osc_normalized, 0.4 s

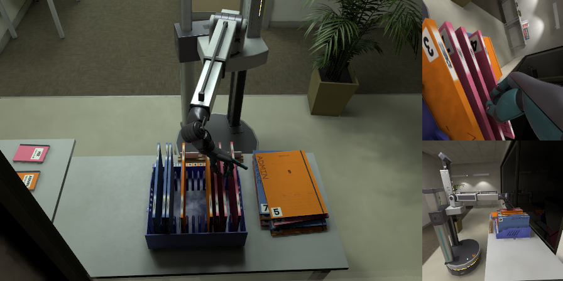R 782 -224 265, 44 -6 -89, -7 99 -11, 7, tips 18 46 118, 22 69 124, 3 67 123, -17 142 93, -27 76 107. Base. Camera 1503 -481 1359, -62 18 -76, 24 97 3

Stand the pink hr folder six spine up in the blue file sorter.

[0.000, 0.006, 0.057, 0.000, 0.000, 0.000, 0.71, -0.020, -0.078, 0.024, -0.006, -0.017, -0.002, 0.007, -0.019, -0.001, 0.021, -0.169, 0.129, -0.002, -0.022, -0.002, 0.000, 0.000, 0.000]
